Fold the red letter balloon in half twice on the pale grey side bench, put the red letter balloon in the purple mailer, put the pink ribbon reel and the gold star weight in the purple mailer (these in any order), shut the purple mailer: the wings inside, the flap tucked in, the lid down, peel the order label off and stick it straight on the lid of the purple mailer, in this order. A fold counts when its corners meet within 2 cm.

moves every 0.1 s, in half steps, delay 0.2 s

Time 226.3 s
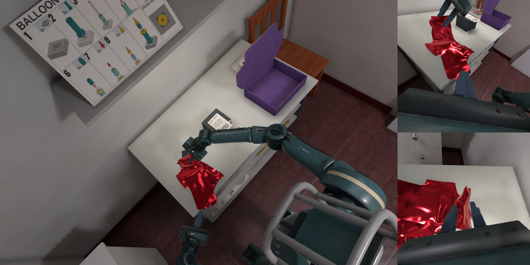C562 R427789356441580487433461563038e533733353 L446786288517553583598500480000e489788199

hold
R500496500
R502486499501500502500
R503472498502500503500
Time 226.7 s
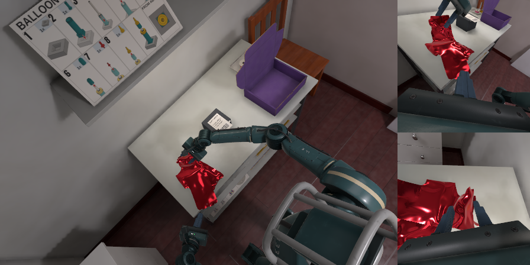C562 R427789356441580487433461563045e532732353 L446786288517553583598500480000e490788199

R507456496503500505500
R512446492506500506500
R525450476510500508500
R542464459511500509500
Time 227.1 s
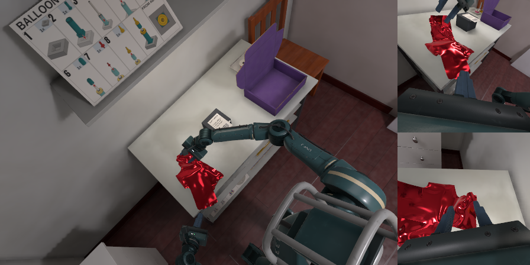C562 R428781355438578489434457562045e536728358 L446786288517553583598500480000e490788199

R560478442512500514500
R571486430516500516500
R575488422517498518500
R575488425516498516500
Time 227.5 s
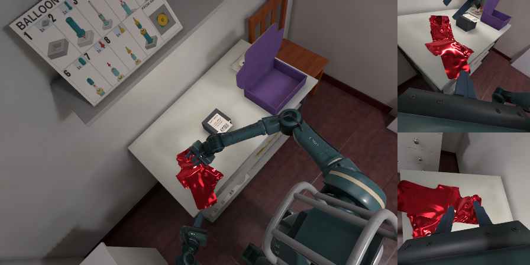C562 R440775344431572497439445557045e549725366 L446786288517553583598500480000e490788199

R562490439512500514500
R543492456508500512500e525514505
R520496477
R506500491
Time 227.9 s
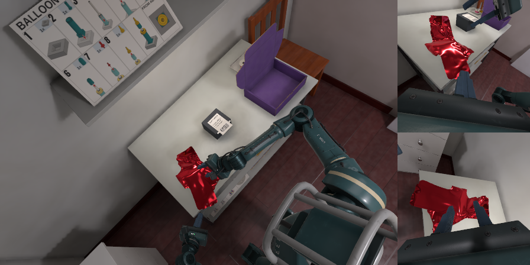C562 R453772331424564503446434551045e559728369 L446786288517553583598500480000e490788199

hold
hold
R500508507496502493495 L498502511500506500500
R500518514490502485487 L491506523498514501500
R501528519484502480500 L485510534495524503500
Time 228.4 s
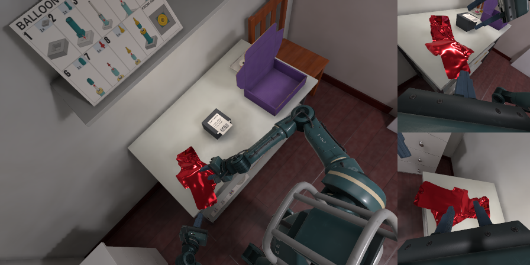C562 R454772330424564503446434551045e559728369 L446786288517553583598500480000e489788200

R501534519480502477489 L483510543493530504500
R500540522476504475500 L482510548492532503500
R500544522470504474487 L481512547492532503500
R502550521465504477500 L483516546492534506500
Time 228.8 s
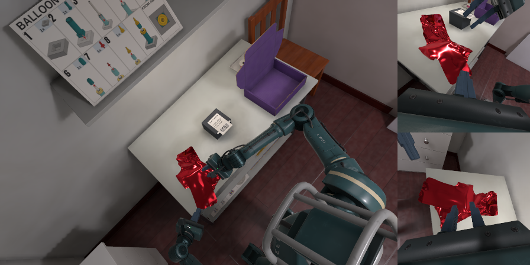C562 R454778334434575496438449560021e557726368 L443787296530557577593501463000e475785208

R501552519464504483494 L483522543492532506500
R498556518463506489500 L485528542493532504500
R498558518463508491495 L486536541493532504500
R498556518467510494500 L488542539494532506500
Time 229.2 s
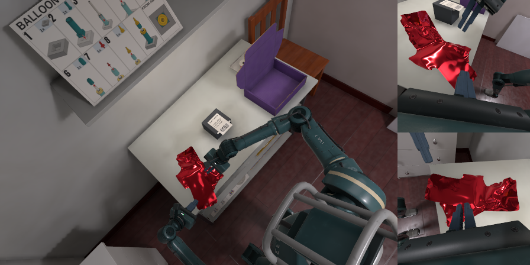C562 R454789338446581478434475571003e555731367 L439791305546562564581500441000e462779220

R498550518472510497500 L490544538494532506500
R497542514477508498500 L491538530496526505500
R498534511484506498500 L493528519498518504500
R498518508493504500500 L497516509
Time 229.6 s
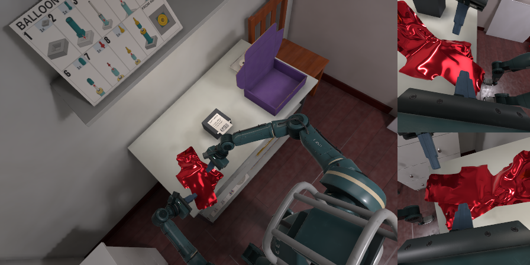C562 R453800342447576463439495579000e555741363 L437800313558566549565500424000e455770233

L499506503498502501500
R500500500
hold
R501504502 L499504498
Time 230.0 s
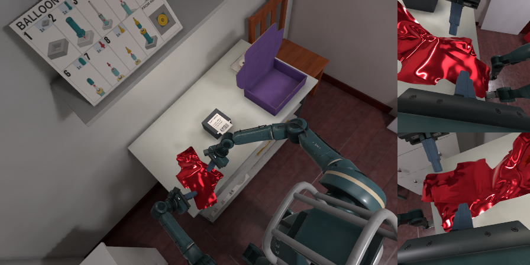C562 R453804343446574461440500580000e555743362 L436803315560567544560500420000e454768236

R508522509 L495524496
R515540514e504514495 L490544492
R511540512 L494544494
R505528504 L499528498
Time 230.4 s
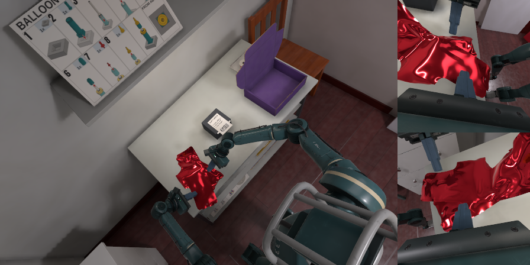C562 R454807345446575461440499580000e556745362 L435806314560567544560500420000e454768236

R508514494500502500500 L511514502501492502500
R517510489499506498500 L521510505498482501500
R520510484501506497500 L528510505497478499500
R522510483501506497500 L531510506499478498500
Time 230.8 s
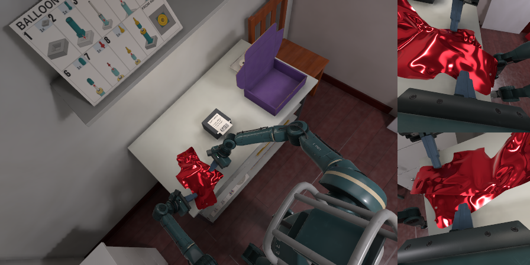C562 R456811345445574461441499581000e557746362 L436810315558567548563501422000e457771234

R522510483499506498500 L531508506499478498500
R523510484499506498500 L528508505497478499500
R525510483501506497500 L526508506497478499500
R524510482501506497500 L524508508500478500500
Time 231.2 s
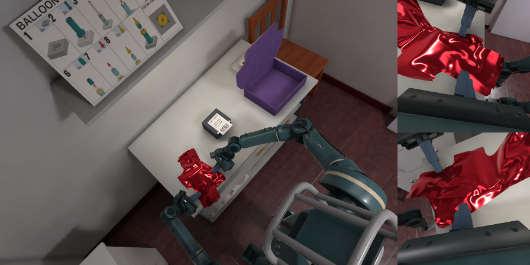C562 R459811342443574464446499584000e562745364 L441810316549567556575500433000e464778228

R522510483501506497500 L526508509500478500500
R522510483499506496500e513490508 L526508509499480498500
R522510483499506496500e512490507 L524508508499480498500
R520510484499506498500e513492505 L522508507497480499500
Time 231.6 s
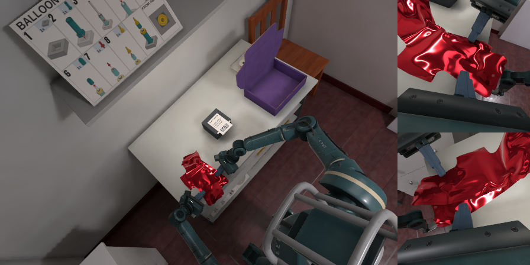C562 R463811339441574467450499586000e566743366 L446810318540567563584501446000e471782224

R517510489 L515508504497486499500
hold
hold
hold
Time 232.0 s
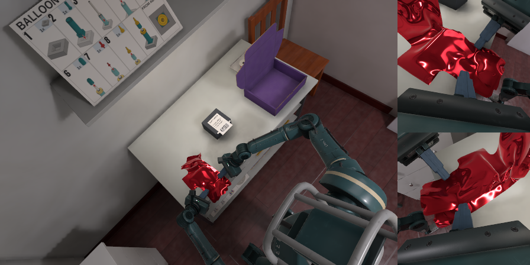C562 R466811336440574469453499588000e568742366 L449811319533567567590501456000e476785222

hold
hold
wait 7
R503492498
R502474499499502496510
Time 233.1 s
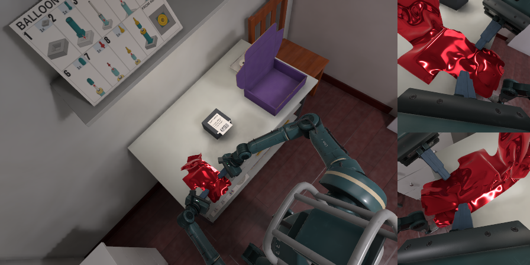C562 R466811336440574468452499588000e568742366 L449811319533566567590501456000e476785222

R491460504501512497509
R478462507502524496512
R472464509501534494500
R471464510501538494514
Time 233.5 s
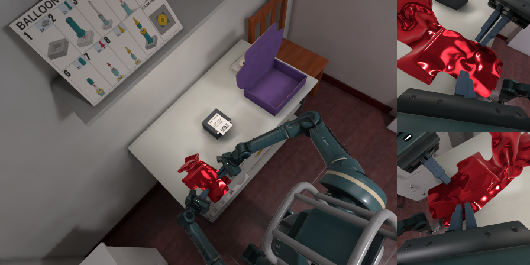C562 R465804337440575474460500592011e567739368 L449811319533566567590501456000e476785222

R472466512501538494500
R469468511502538496508
R465472512501538497500
R463478513499538496506
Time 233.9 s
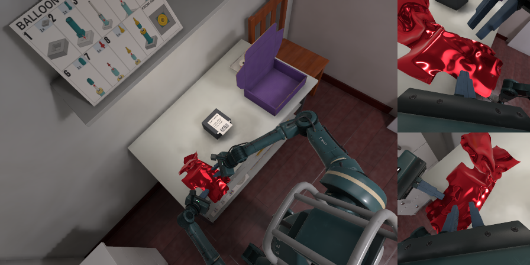C562 R459797339438578492487499599033e562738367 L449811319533566567590501456000e476785222

R458484516499540496500
R455486519501540497506
R454490517499538498500
R452492518499538498505e440498473
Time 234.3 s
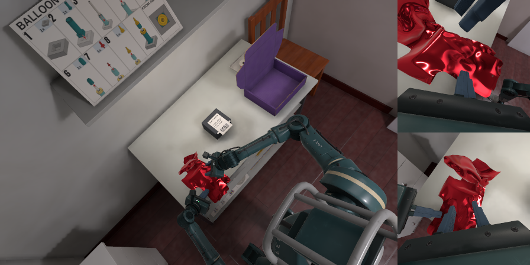C562 R450793342440580509515500599045e553739363 L449811319533566567590501456000e476785223

R453494520499534498500
R454496521501528497500
R457504526502520499500
R459510532500510500500
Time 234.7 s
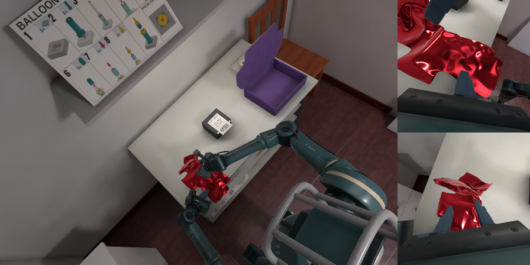C562 R440792346446581523539500592050e541739357 L449811319533566567590501456000e476785222

R463516535
R465520534
R467526530
R470532530
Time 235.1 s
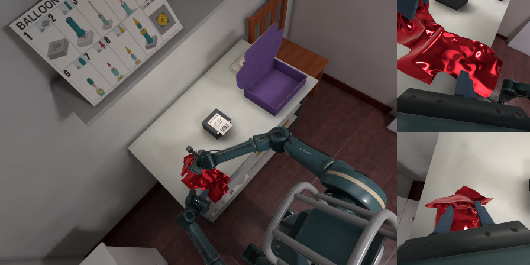C562 R432795353447581525543500590050e534740352 L449811319533566567590501456000e476785223

R473538528
R477542523
R484542516
R488540511
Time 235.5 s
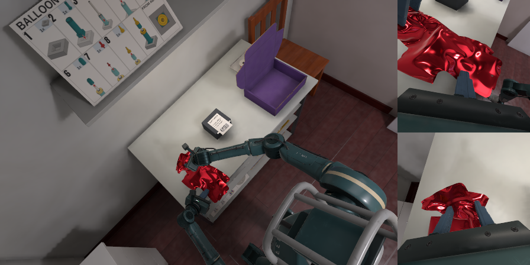C562 R426802358447581525543500590050e528742345 L449811319533566567590501456000e476785223

R493538507
R494534506
R496522505
hold
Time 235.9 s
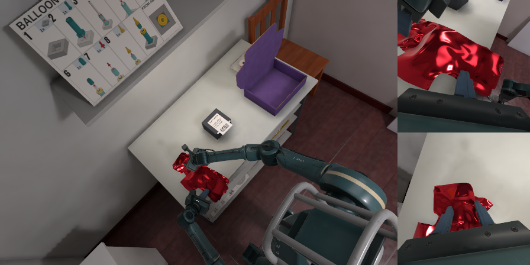C562 R424810360447581525543500590050e525744340 L449811319533566567590501456000e476785223

hold
hold
hold
hold
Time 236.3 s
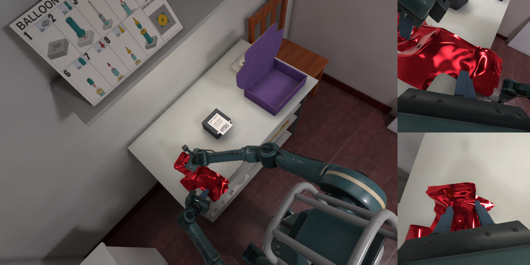C562 R424811360447581525543500590050e525745339 L449811319533566567590501456000e476785223

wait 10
R504484495
R510464490e519482535
R516446484
R523440477
